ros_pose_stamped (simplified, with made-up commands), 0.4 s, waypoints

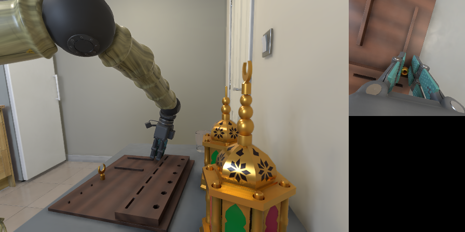R 772 104 35, -25 16 -95, 52 86 0, 18. Base. Camera 637 -674 334, 27 95 -16, 96 -28 -3
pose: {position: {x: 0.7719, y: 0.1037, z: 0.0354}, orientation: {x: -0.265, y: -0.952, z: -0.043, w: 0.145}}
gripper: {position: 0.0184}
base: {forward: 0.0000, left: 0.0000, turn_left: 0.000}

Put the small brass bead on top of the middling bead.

pose: {position: {x: 0.7932, y: 0.0741, z: 0.1410}, orientation: {x: -0.305, y: -0.940, z: -0.047, w: 0.144}}
gripper: {position: 0.0132}
base: {forward: 0.0002, left: 0.0000, turn_left: 0.000}
